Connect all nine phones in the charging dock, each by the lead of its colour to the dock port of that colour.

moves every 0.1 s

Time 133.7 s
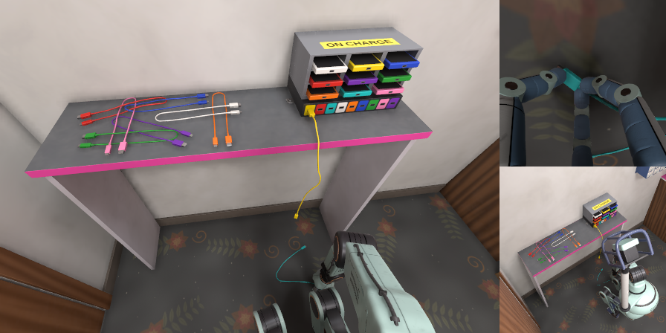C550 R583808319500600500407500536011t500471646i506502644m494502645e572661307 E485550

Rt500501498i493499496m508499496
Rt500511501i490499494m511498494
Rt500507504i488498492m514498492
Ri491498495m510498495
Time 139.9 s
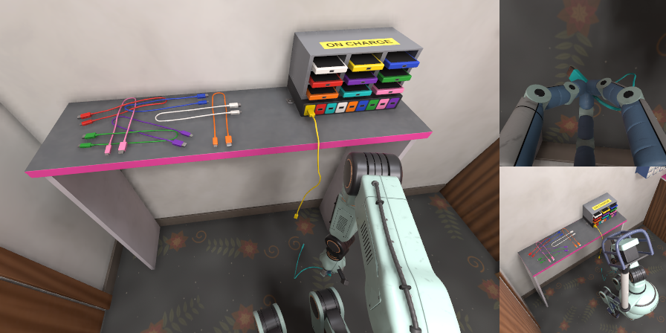C550 R580751320508599487405512530000t500497644i505509646m494509646e567603330 E485550

hold
R500499500
R500498500
R499494500
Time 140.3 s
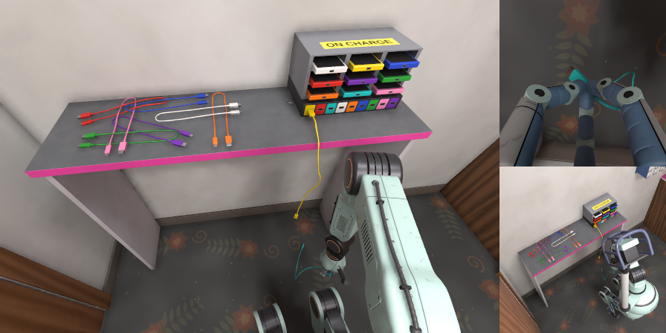C550 R580750320508599487405512530000t500497644i505509646m494509646e567602330 E485550

R499481501499500499500
R498468501498500499500
R498466500
R499472500
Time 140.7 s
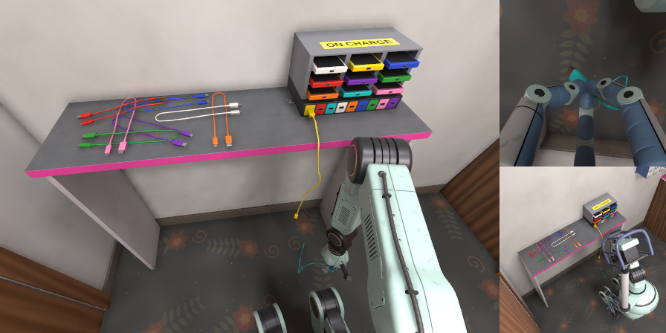C550 R580737320510599487405513530000t500497644i505509646m494509646e565591329 E485550

R499474500498500502500
R498472499498501502500
R498464500498502503500
R498454501499502505500
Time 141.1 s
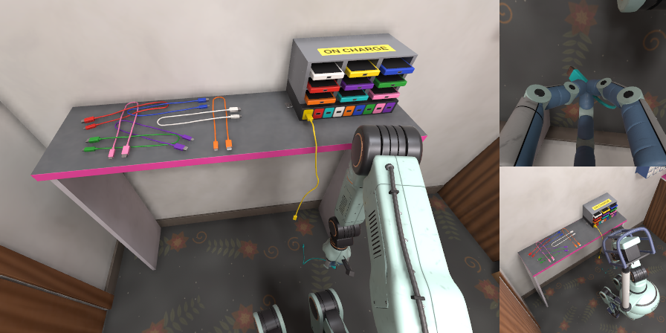C550 R579727321509599486406513531000t500497644i505509646m494509646e564582328 E485550

R497449501501502506500
R496442502504503505500e500442475
R497445501505503504500e497446471
R498447500506502503500
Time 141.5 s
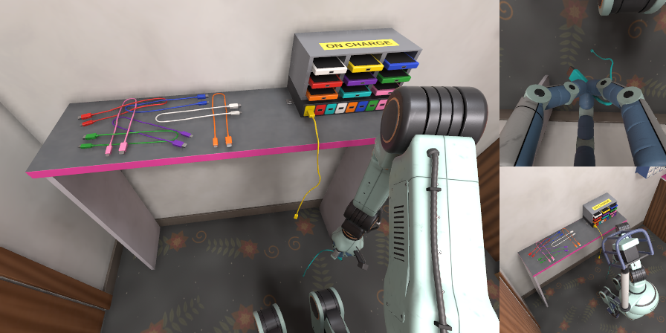C550 R577699321502600492406504535000t500497644i505509646m494509646e564555318 E485550

R498446500507502502500
R497449500506501501500
R497459500504500501500
R498469500
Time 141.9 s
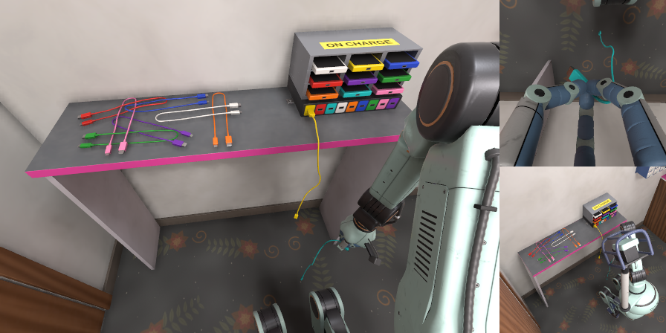C550 R576679321500600501407500536000t500497644i505509646m494509646e561535303 E485550

R499474501
R499473501
R498465501
R498454501
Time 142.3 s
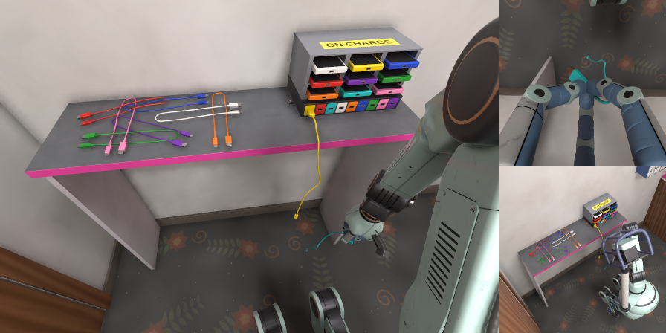C550 R575665321500600500407500536000t500497644i505509646m494509646e557525292 E485550

R497448501
R497448502
R498453502
R498459501
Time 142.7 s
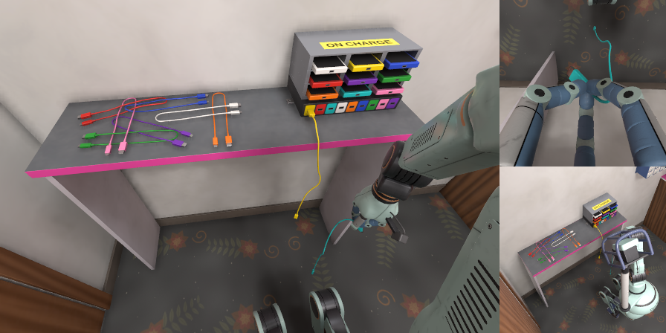C550 R574643322500600500407500536000t500497644i505509646m494509646e551515273 E485550

R498475501
R499491501
hold
hold
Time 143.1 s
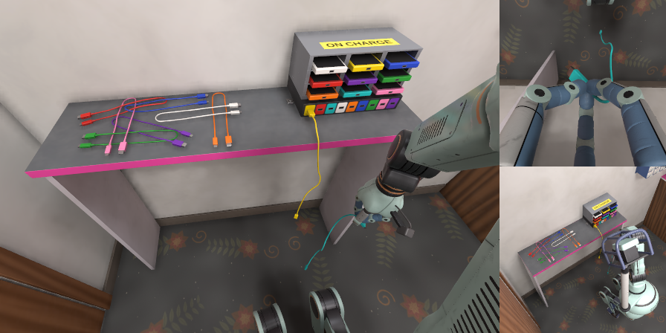C550 R574638322500600500407500536000t500497644i505509646m494509646e549513268 E485550

hold
R500499500
R500496500e500497499
R500492500e500493499
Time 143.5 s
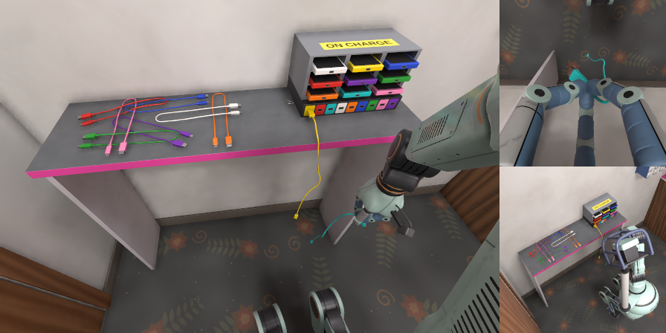C550 R574638322500600500407500536000t500497644i505509646m494509646e549513268 E485550

R500487500e501488498
R500482500e501484497
R500477500e502481495
R501474500e501479493
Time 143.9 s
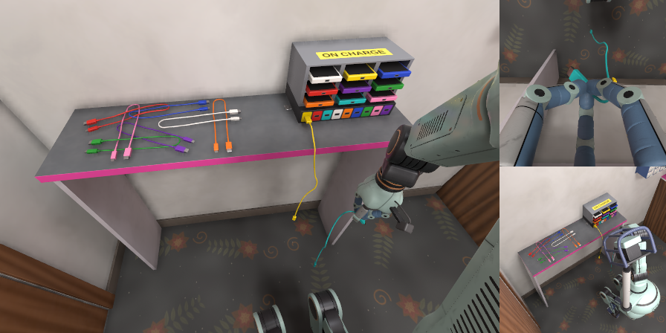C550 R573636324500600500407500536000t500497644i505509646m494509646e549514268 E485550

R501475500e502479494
R500479499e503479497
R500481500e504479499
R500480501e504479499
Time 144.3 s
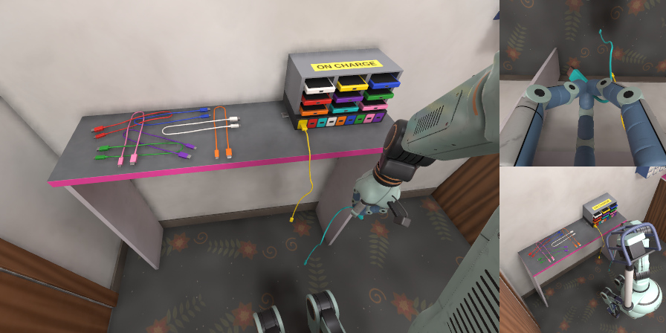C550 R573636327500600500407500536000t500497644i505509646m494509646e549514269 E485550

R500481500e504479500
R500480500e504478499
R500479501e503478499
R500480500e503479500
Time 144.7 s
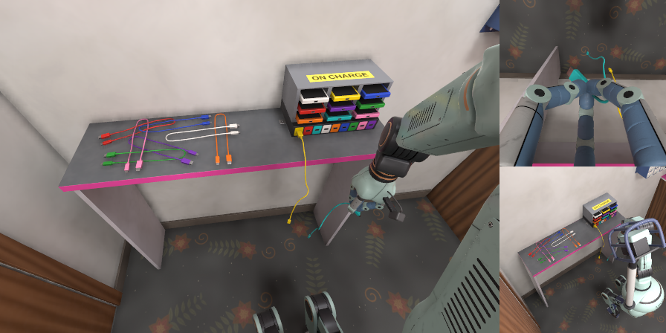C550 R572637330500600500407500536000t500497644i505509646m494509646e550515272 E485550

R499480500e503479499
R499481501e502480500
R500482501e502481500
R500482500e502481500
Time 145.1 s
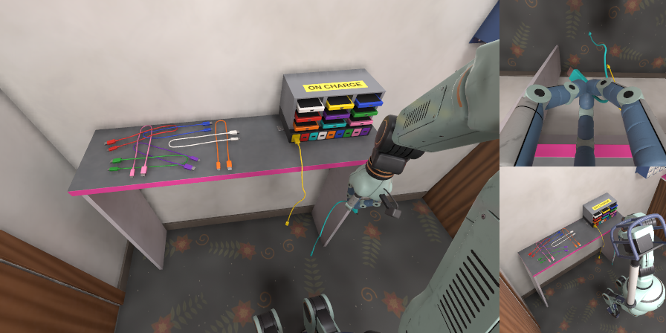C550 R571637332500600500407500536000t500497644i505509646m494509646e550515274 E485550

R500480500e501480499
R500481500e501480500
R500481501e501481500
R500480501e501481499
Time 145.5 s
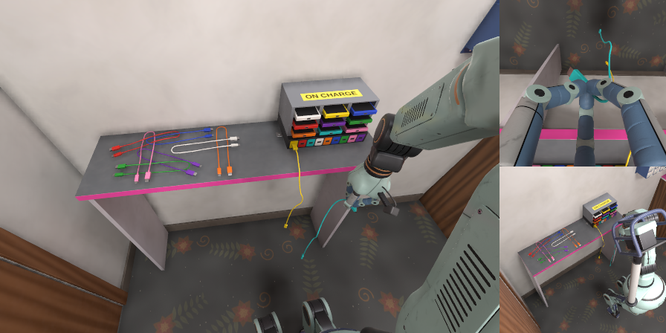C550 R571637333500600500407500536000t500497644i505509646m494509646e551515275 E485550

R500479500e501481499
R500480500e501480499
R500481501e501480500
R500481501e501480501
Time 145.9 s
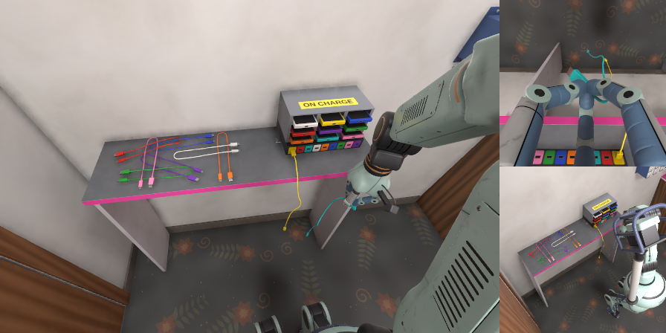C550 R571637334500600500407500536000t500497644i505509646m494509646e551515276 E485550

R500480500e501479500
R500479500e501478500
R500479500e501478501
R500483500e502479504
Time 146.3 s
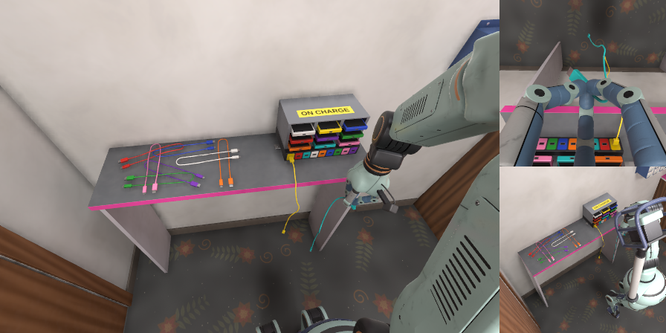C550 R571637334500600500407500536000t500497644i505509646m494509646e551514276 E485550

R500487499e503479507
R500492499e502485506
hold
hold
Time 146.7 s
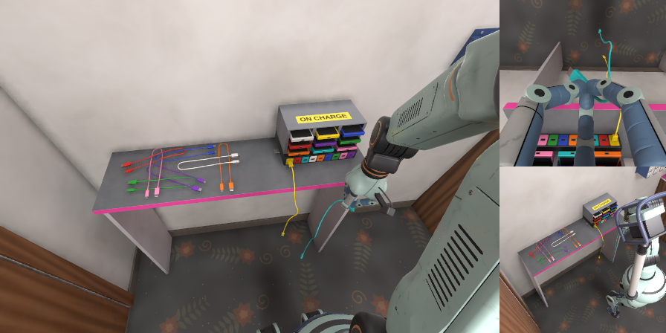C550 R571640334500600500407500536000t500497644i505509646m494509646e552514278 E485550

hold
R500498500
hold
hold
